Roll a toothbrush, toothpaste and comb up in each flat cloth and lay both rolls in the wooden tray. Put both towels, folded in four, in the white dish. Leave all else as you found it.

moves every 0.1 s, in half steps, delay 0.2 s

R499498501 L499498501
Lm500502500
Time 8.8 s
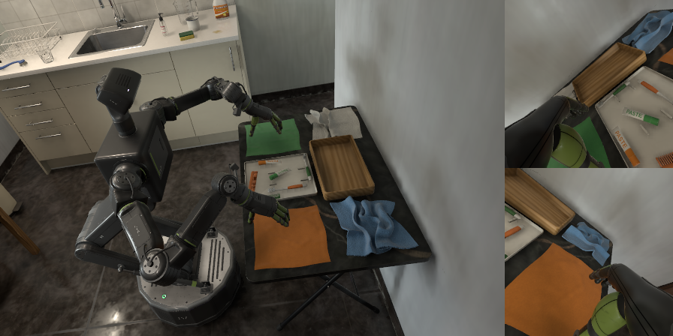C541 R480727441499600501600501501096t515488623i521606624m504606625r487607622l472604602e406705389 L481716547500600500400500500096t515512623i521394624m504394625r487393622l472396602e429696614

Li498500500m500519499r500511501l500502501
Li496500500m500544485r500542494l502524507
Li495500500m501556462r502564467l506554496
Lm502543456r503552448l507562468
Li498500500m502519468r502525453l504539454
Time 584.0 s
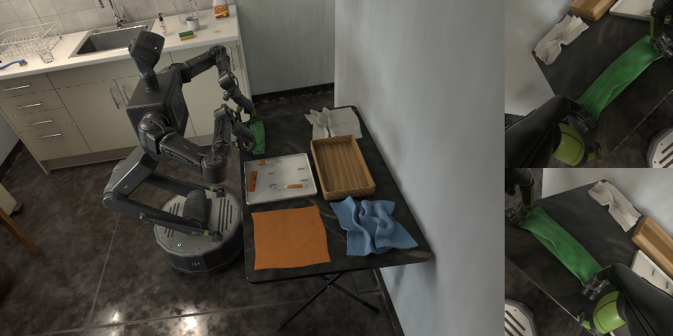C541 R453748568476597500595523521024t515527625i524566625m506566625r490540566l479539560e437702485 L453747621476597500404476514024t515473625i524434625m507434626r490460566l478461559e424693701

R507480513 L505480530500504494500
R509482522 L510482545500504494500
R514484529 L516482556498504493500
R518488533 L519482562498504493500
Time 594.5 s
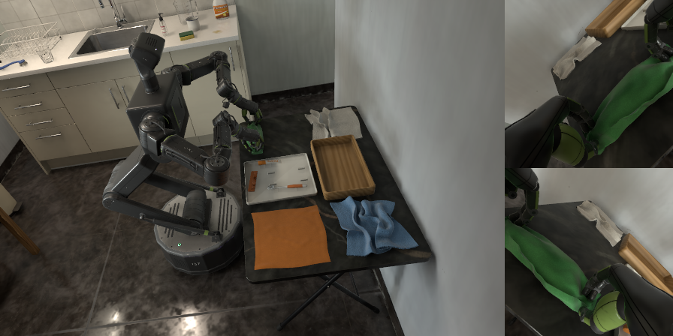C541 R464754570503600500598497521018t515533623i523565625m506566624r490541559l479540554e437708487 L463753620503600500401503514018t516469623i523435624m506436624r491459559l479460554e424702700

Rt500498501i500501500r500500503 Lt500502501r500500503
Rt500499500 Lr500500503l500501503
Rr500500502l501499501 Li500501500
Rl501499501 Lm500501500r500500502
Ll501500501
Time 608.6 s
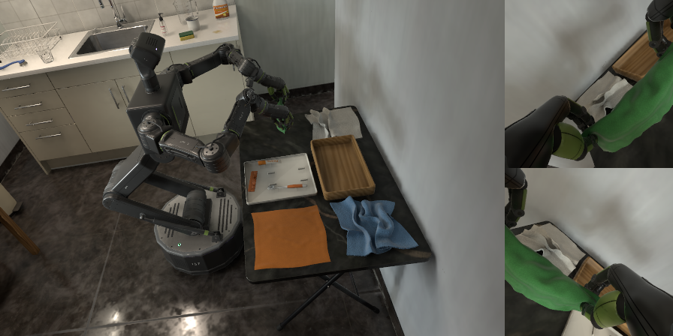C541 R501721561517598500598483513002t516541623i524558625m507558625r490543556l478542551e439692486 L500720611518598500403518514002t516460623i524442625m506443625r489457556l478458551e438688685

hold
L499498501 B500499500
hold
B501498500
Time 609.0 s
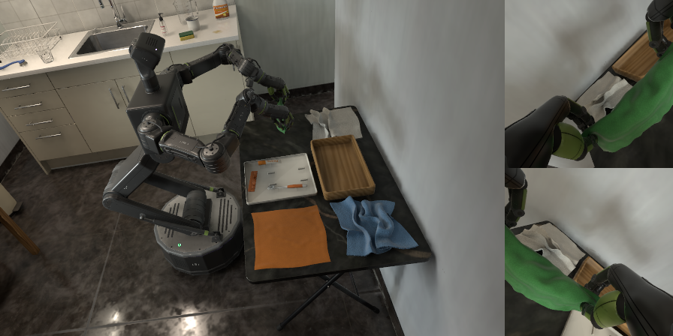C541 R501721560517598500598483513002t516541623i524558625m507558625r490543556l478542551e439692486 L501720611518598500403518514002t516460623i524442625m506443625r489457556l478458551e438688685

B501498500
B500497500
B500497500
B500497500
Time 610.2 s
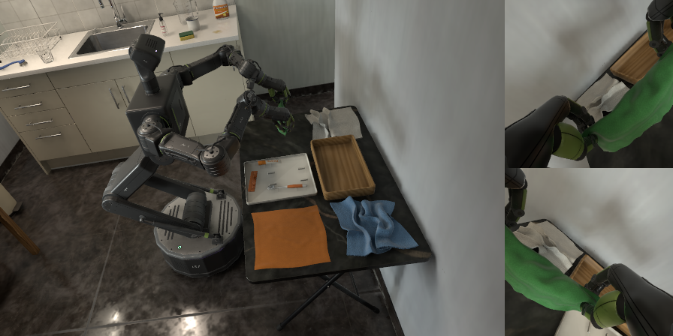C541 R502721556517598501598483513002t516541623i524558625m507558625r490543556l478542551e440692482 L501720607518598500403518514002t516460623i524442625m506443625r489457556l478458551e438688681

B501495500
B501495500
B501495500
B500495500
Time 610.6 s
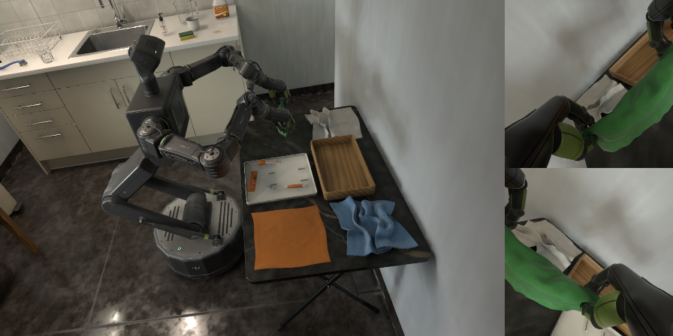C541 R502721554517598501598483513002t516541623i524558625m507558625r490543556l478542551e440692479 L502720604518598500403518514002t516460623i524442625m506443625r489457556l478458551e439688678

B500494500
B501494500
B501495500
B501495500
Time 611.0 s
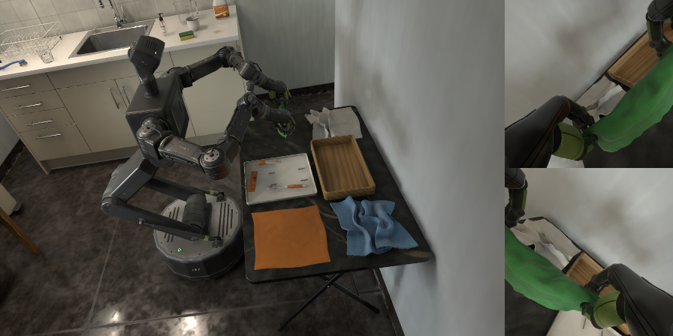C541 R502721551517598501598483513002t516541623i524558625m507558625r490543556l478542551e440692477 L502720602518598500403518514002t516460623i524442625m506443625r489457556l478458551e439688676

B501495500
B501495500
B501495500
B500495500
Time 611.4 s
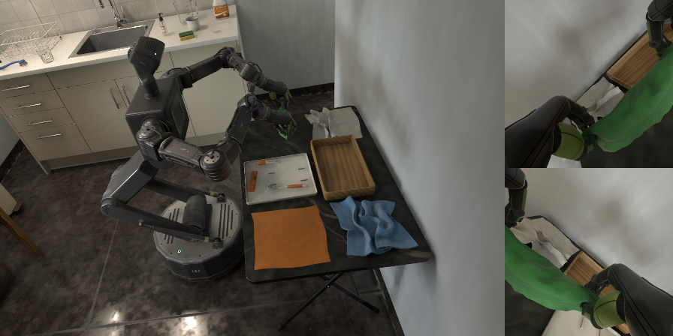C541 R503721549517598501598483513002t516541623i524558625m507558625r490543556l478542551e441692475 L502720600518598500403518514002t516460623i524442625m506443625r489457556l478458551e440688674

B500495500
B501495500
B501495500
B501496500
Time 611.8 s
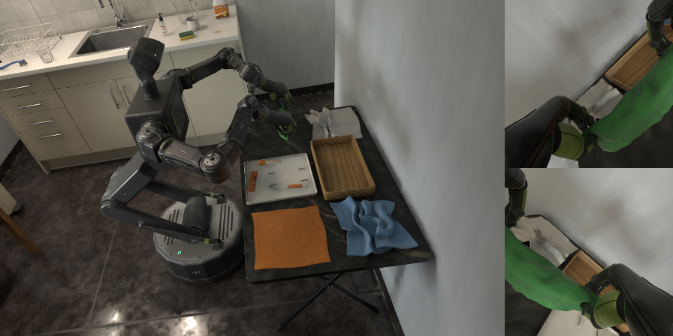C541 R503721547517598501598483513002t516541623i524558625m507558625r490543556l478542551e441692473 L502720597518598500403518514002t516460623i524442625m506443625r489457556l478458551e440688672

B500496500
B500496500
B500497500
B501497500
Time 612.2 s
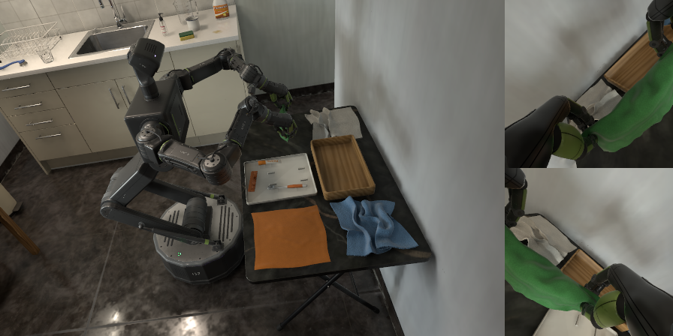C541 R503721545517598501598483513002t516541623i524558625m507558625r490543556l478542551e441692471 L503720596518598500403518514002t516460623i524442625m506443625r489457556l478458551e440688670

B501497500
B500497500
hold
B500498500
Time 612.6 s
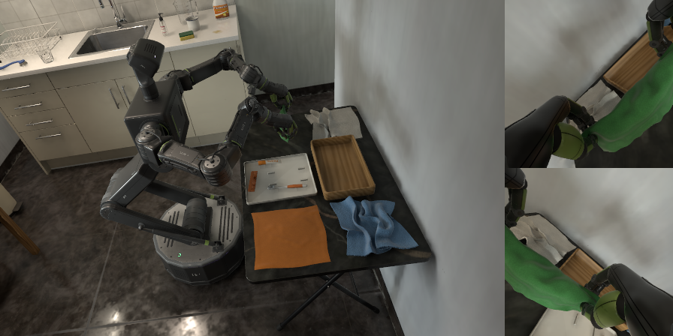C541 R504721544517599501598483513002t516541623i524558625m507558625r490543556l478542551e442692469 L503720594518598500403518514002t516460623i524442625m506443625r489457556l478458551e440688669

hold
B501499500
hold
B500499500
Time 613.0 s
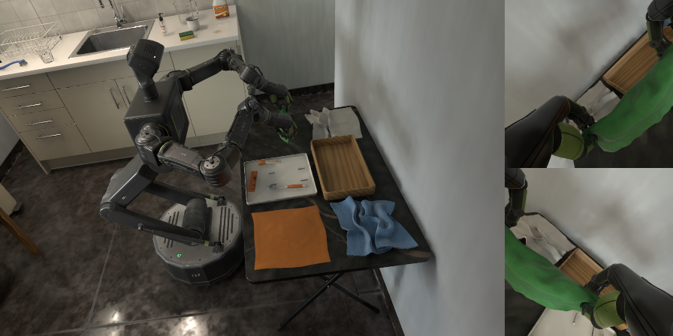C541 R504721543517598501598483513002t516541623i524558625m507558625r490543556l478542551e442692469 L503720594518598500403518514002t516460623i524442625m506443625r489457556l478458551e440688668

hold
hold
hold
B500499500
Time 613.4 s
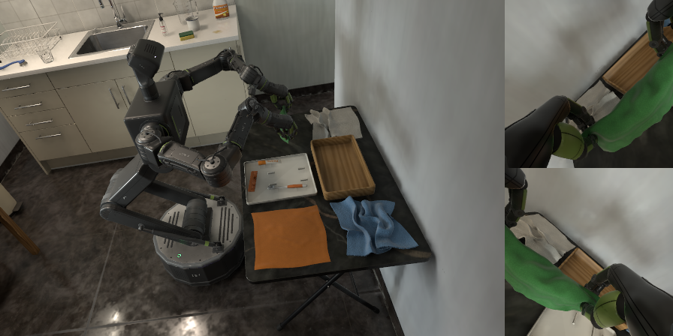C541 R504721543517598501598483513002t516541623i524558625m507558625r490543556l478542551e442692469 L503720593518598500403518514002t516460623i524442625m506443625r489457556l478458551e440688668

B500498500
hold
B501498500
B501497500
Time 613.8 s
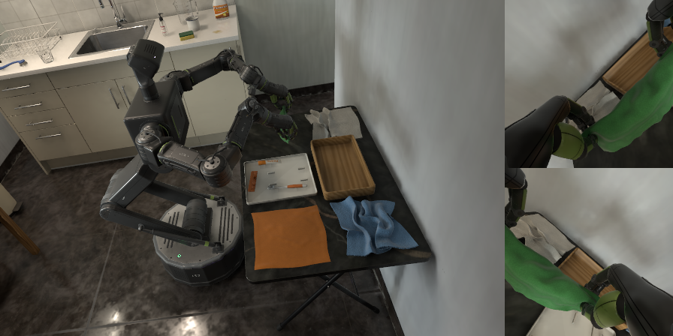C541 R504721542517598501598483513002t516541623i524558625m507558625r490543556l478542551e442692468 L503720593518598500403518514002t516460623i524442625m506443625r489457556l478458551e440688667

B500497500
B500497500
B501497500
B501496500
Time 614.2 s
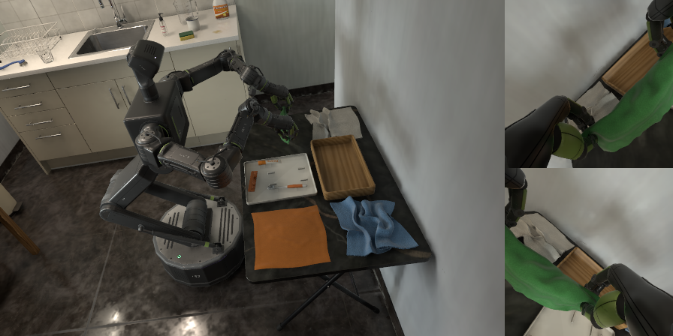C541 R504721541517598501598483513002t516541623i524558625m507558625r490543556l478542551e442692467 L503720592518598500403518514002t516460623i524442625m506443625r489457556l478458551e441688666

B500496500
B500496500
B501496500
B501495500
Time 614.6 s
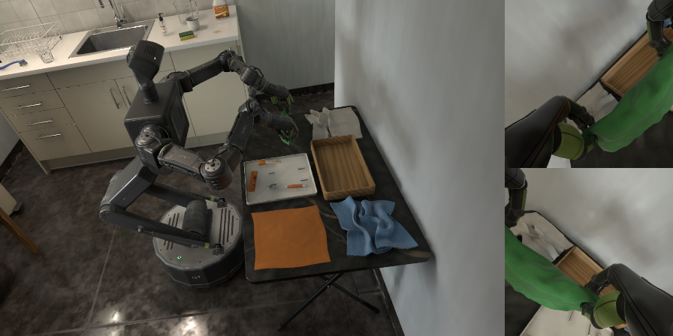C541 R504721540517598501598483513002t516541623i524558625m507558625r490543556l478542551e442692465 L504720590518598500403518514002t516460623i524442625m506443625r489457556l478458551e441688664

B501495500
B501495500
B501495500
B500495500
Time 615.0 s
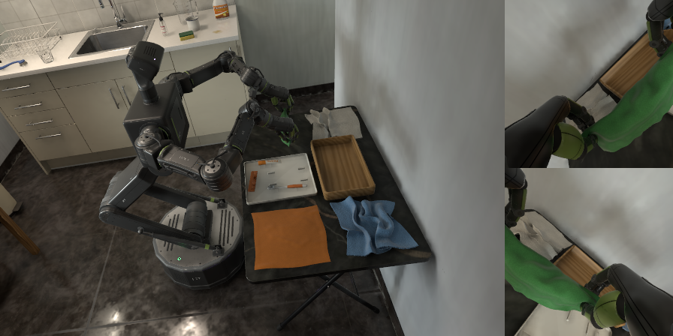C541 R505721537517598501598483513002t516541623i524558625m507558625r490543556l478542551e443692463 L504720588518598500403518514002t516460623i524442625m506443625r489457556l478458551e441688662

B500495500
B501495500
B501495500
B501495500
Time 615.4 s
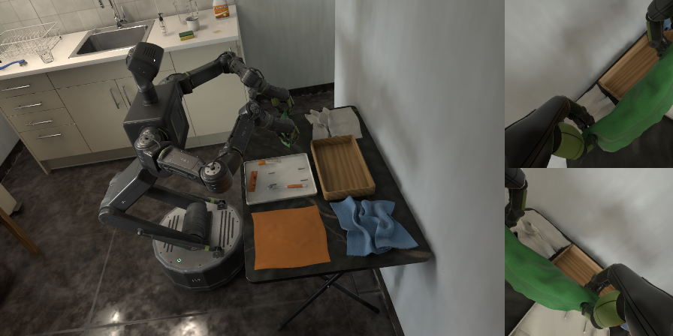C541 R505721535517598501598483513002t516541623i524558625m507558625r490543556l478542551e443692461 L504720586518598500403518514002t516460623i524442625m506443625r489457556l478458551e442688660

B501494500
B501494500
B500495500
B500495500
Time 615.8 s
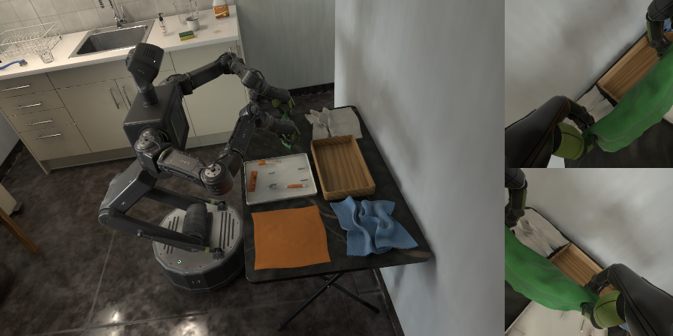C541 R505721533517598501598483513002t516541623i524558625m507558625r490543556l478542551e443692458 L505720583518598500403518514002t516460623i524442625m506443625r489457556l478458551e442688657

B501495500
B501495500
B501495500
B501495500
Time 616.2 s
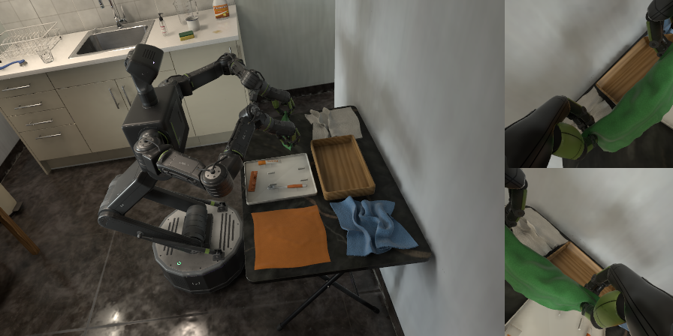C541 R506721531517598501598483513002t516541623i524558625m507558625r490543556l478542551e444692456 L505720581518598500403518514002t516460623i524442625m506443625r489457556l478458551e442688655

B500496500
B500496500
B501496500
B501497500
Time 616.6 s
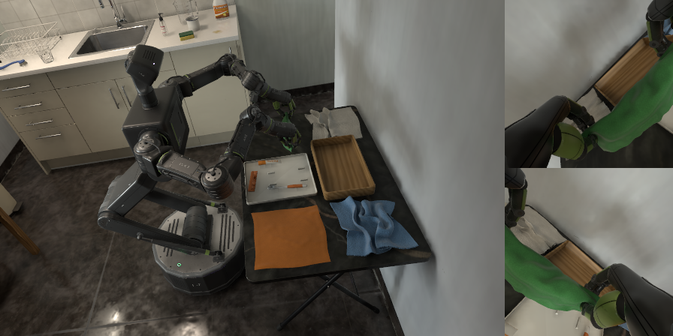C541 R506721529517598501598483513002t516541623i524558625m507558625r490543556l478542551e444692454 L505720579518598500403518514002t516460623i524442625m506443625r489457556l478458551e442688653

B500497500
B500497500
B500497500
B500498500
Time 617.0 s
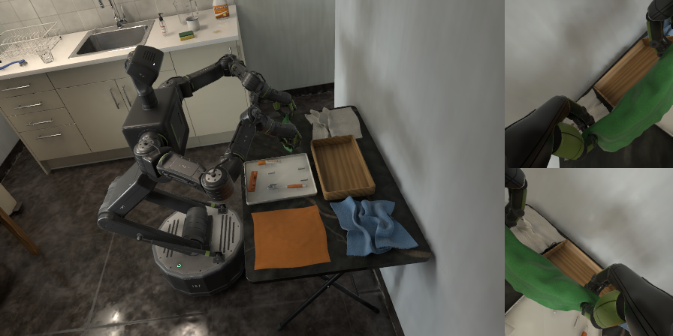C541 R506721527517598501598483513002t516541623i524558625m507558625r490543556l478542551e444692453 L505720578518598500403518514002t516460623i524442625m506443625r489457556l478458551e443688652

B500498500
hold
B501498500
hold
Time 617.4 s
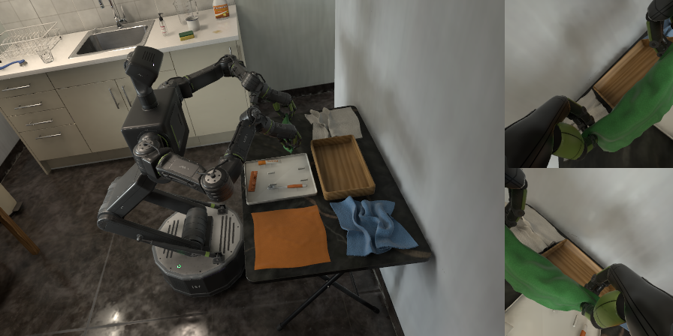C541 R506721526517598501598483513002t516541623i524558625m507558625r490543556l478542551e444692452 L505720577518598500403518514002t516460623i524442625m506443625r489457556l478458551e443688651

hold
hold
hold
hold
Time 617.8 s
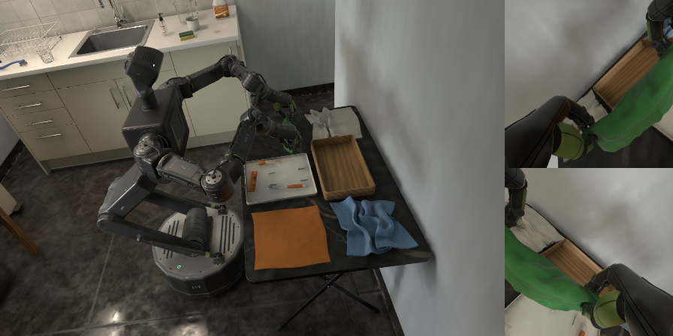C541 R506721526517598501598483513002t516541623i524558625m507558625r490543556l478542551e444692452 L506720576518598500403518514002t516460623i524442625m506443625r489457556l478458551e443688651

B500499500
hold
B500498500
B500498500
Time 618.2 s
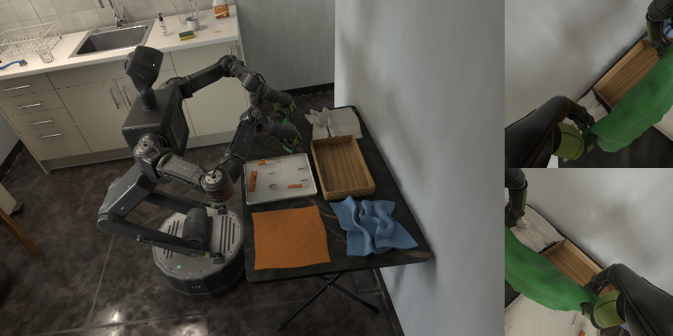C541 R506721526517598501598483513002t516541623i524558625m507558625r490543556l478542551e444692451 L506720576518598500403518514002t516460623i524442625m506443625r489457556l478458551e443688650

B500497500
B500497500
B501497500
B501497500
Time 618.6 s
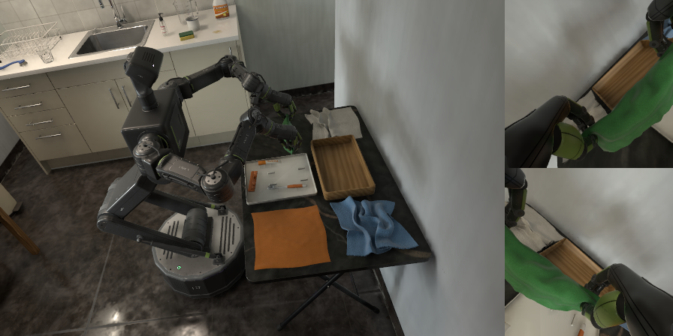C541 R506721525517598501598483513002t516541623i524558625m507558625r490543556l478542551e444692450 L506720575518598500403518514002t516460623i524442625m506443625r489457556l478458551e443688649

B500497500
B500496500
B501496500
B501496500
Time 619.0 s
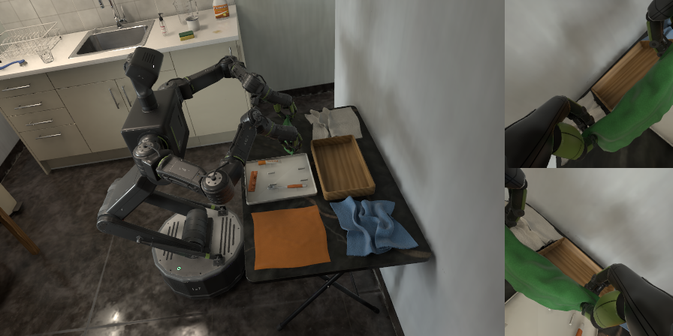C541 R507721523517598500598483513002t516541623i524558625m507558625r490543556l478542551e444692449 L506720574518598500403518514002t516460623i524442625m506443625r489457556l478458551e443688648

B501495500
B501495500
B500495500
B500495500
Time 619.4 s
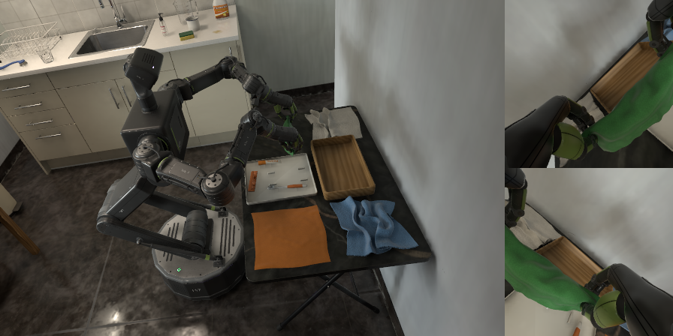C541 R507721521517598501598483513002t516541623i524558625m507558625r490543556l478542551e445692447 L506720572518598500403518514002t516460623i524442625m506443625r489457556l478458551e444688646

B501495500
B501495500
B501495500
B501495500
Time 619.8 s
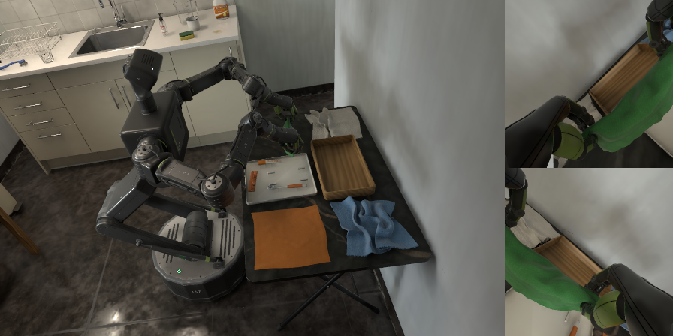C541 R507721519517598501598483513002t516541623i524558625m507558625r490543556l478542551e445692445 L507720569518598500403518514002t516460623i524442625m506443625r489457556l478458551e444688644

B501494500
B500494500
B500495500
B501495500
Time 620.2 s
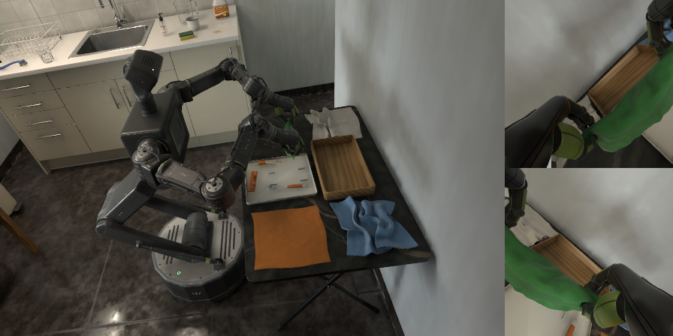C541 R508721517517598501598483513002t516541623i524558625m507558625r490543556l478542551e446692442 L507720567518598500403518514002t516460623i524442625m506443625r489457556l478458551e444688641

B501495500
B501495500
B501495500
B501495500
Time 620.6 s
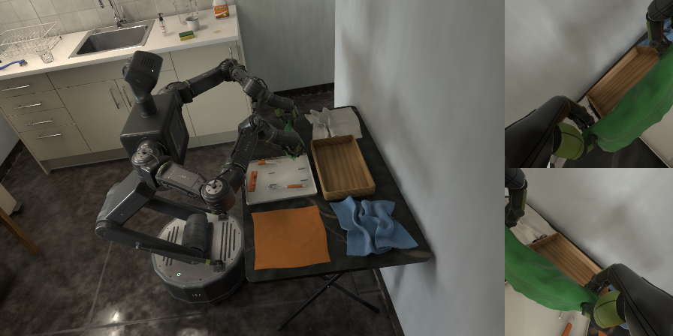C541 R508721514517598501598483513002t516541623i524558625m507558625r490543556l478542551e446692440 L507720565518598500403518514002t516460623i524442625m506443625r489457556l478458551e445688639

B500495500
B500495500
B501496500
B501496500
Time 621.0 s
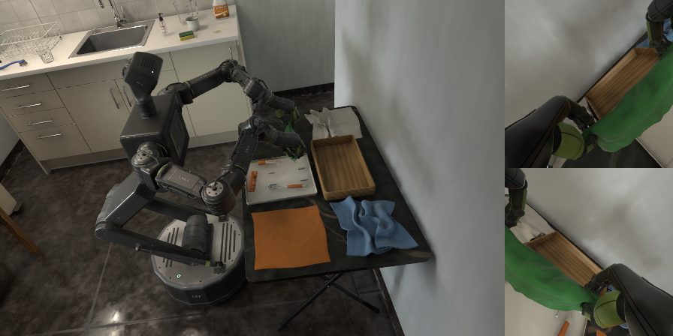C541 R508721512517598501598483513002t516541623i524558625m507558625r490543556l478542551e446692438 L507720563518598500403518514002t516460623i524442625m506443625r489457556l478458551e445688637

B500496500
B500497500
B501497500
B501497500
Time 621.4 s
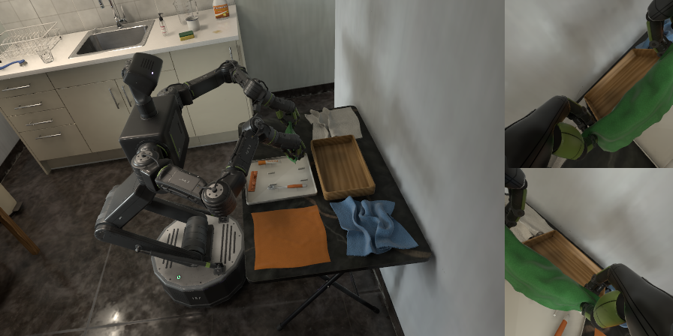C541 R508721511517598501598483513002t516541623i524558625m507558625r490543556l478542551e446692436 L508720561518598500403518514002t516460623i524442625m506443625r489457556l478458551e445688635

B500497500
hold
B500498500
hold
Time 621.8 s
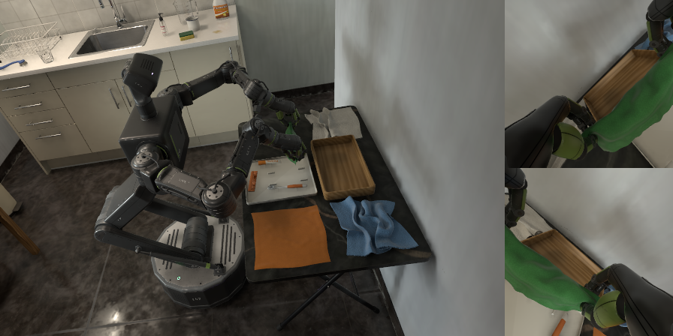C541 R509721509517598501598483513002t516541623i524558625m507558625r490543556l478542551e446692435 L508720560518598500403518514002t516460623i524442625m506443625r489457556l478458551e445688634

B500499500
hold
B500499500
hold
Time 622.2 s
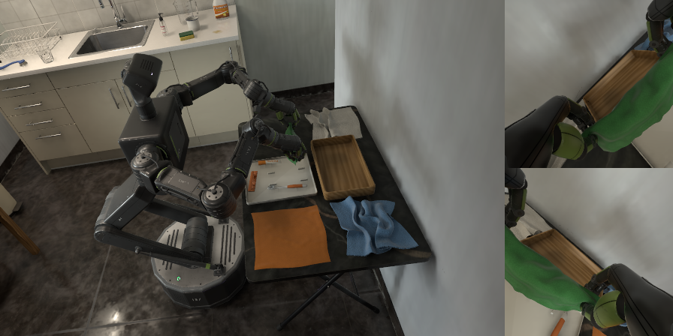C541 R509721509517598501598483513002t516541623i524558625m507558625r490543556l478542551e447692435 L508720559518598500403518514002t516460623i524442625m506443625r489457556l478458551e445688634

hold
B501499500
hold
B500498500
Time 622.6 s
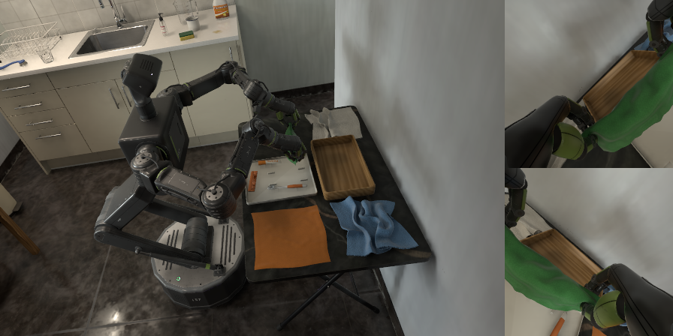C541 R509721509517598500598483513002t516541623i524558625m507558625r490543556l478542551e447692434 L508720559518598500403518514002t516460623i524442625m506443625r489457556l478458551e445688633

B500497500
B501496500
B501496500
B500496500
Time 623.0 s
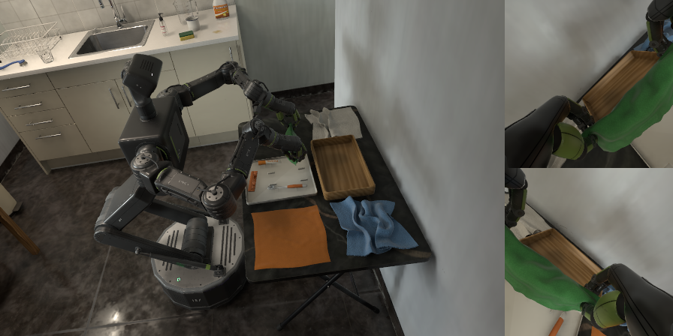C541 R509721508517598500598483513002t516541623i524558625m507558625r490543556l478542551e447692433 L508720558518598500403518514002t516460623i524442625m506443625r489457556l478458551e446688632

B500496500
B501495500
B501495500
B501495500
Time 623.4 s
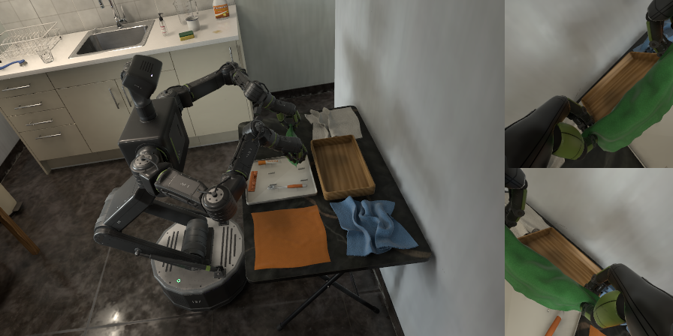C541 R509721506517598500598483513002t516541623i524558625m507558625r490543556l478542551e447692431 L508720556518598500403518514002t516460623i524442625m506443625r489457556l478458551e446688630

B501495500
B500495500
B500495500
B501495500
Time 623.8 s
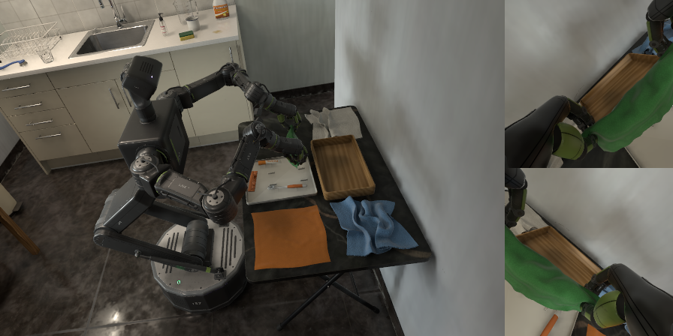C541 R510721503517599501598483513002t516541623i524558625m507558625r490543556l478542551e447692429 L509720554518598500403518514002t516460623i524442625m506443625r489457556l478458551e446688628

B501495500
B501495500
B500496500
B500497500
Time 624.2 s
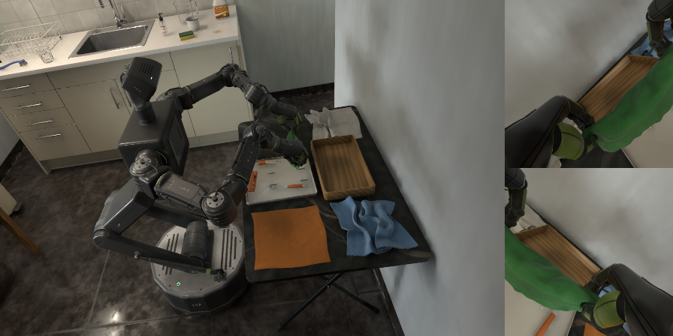C541 R510721501517598501598483513002t516541623i524558625m507558625r490543556l478542551e448692427 L509720552518598500403518514002t516460623i524442625m506443625r489457556l478458551e447688626

B500497500
B501497500
hold
hold
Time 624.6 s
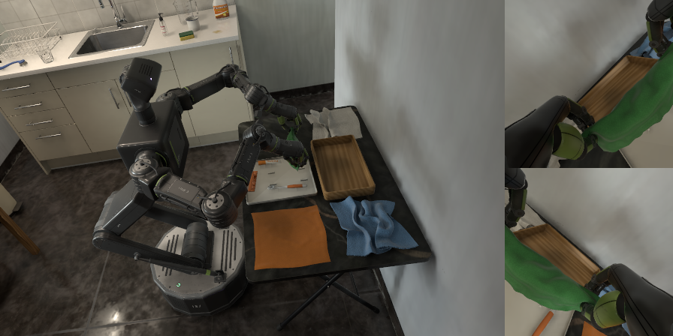C541 R510721500517598501598483513002t516541623i524558625m507558625r490543556l478542551e448692425 L509720550518598500403518514002t516460623i524442625m506443625r489457556l478458551e447688624

B500499500
hold
hold
hold
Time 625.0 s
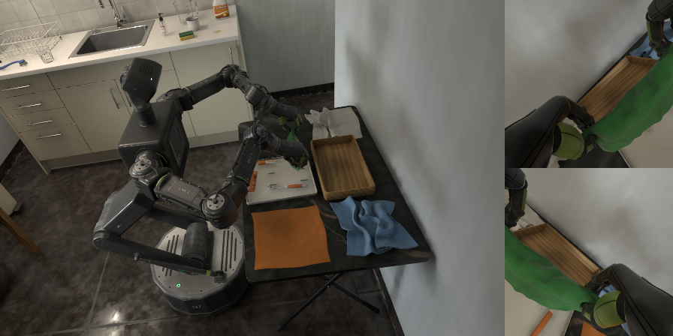C541 R510721499517598501598483513002t516541623i524558625m507558625r490543556l478542551e448692425 L509720550518598500403518514002t516460623i524442625m506443625r489457556l478458551e447688624

hold
R518498501500500497500 L518498501500500497500
R538498500500500494500 L538498500500500494500
R547500500500500494500 L545500501
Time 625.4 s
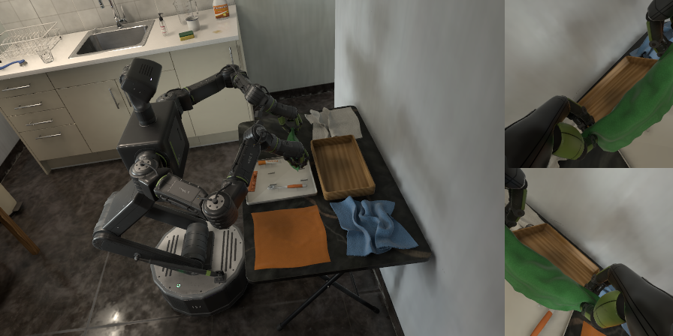C541 R512721499518598500598482513002t516541623i524558625m507558625r490543556l478542551e448692425 L511720550519598500403519514002t516460623i524442625m506443625r489457556l478458551e447688624

R547500500500500494500 L545500501500500494500
R544500500500500494500 L544500500501500493500
R544500500500500494500 L544502500500500494500
R544502500501500493500 L544502500500500494500
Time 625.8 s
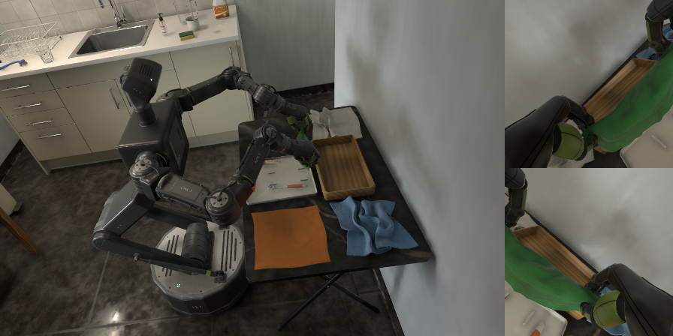C541 R522722500522598500597479513002t516541623i524558625m507558625r490543556l478542551e451693429 L522721550522598500403522514002t516460623i524442625m506443625r489457556l478458551e449689620

R545502499501500493500 L542502502500500494500
R545502499500500494500e509496517 L542502502500500494500e511498483
R544502500500500494500e512496522 L544504500498500493500
R544502500501502493500 L544504500500498492500
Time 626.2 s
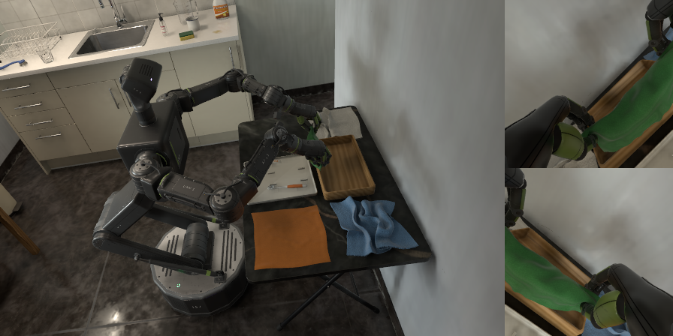C541 R533723500525597500596475513002t516541623i524558625m507558625r490543556l478542551e453694433 L532722550525597500404525514002t516460623i524442625m506443625r489457556l478458551e452690616

R542504502501500493500 L542506502
R545504499500500492500 L545504501500500494500
R548506499 L547506500500500492500
R550510500500500494500 L547510500500500492500
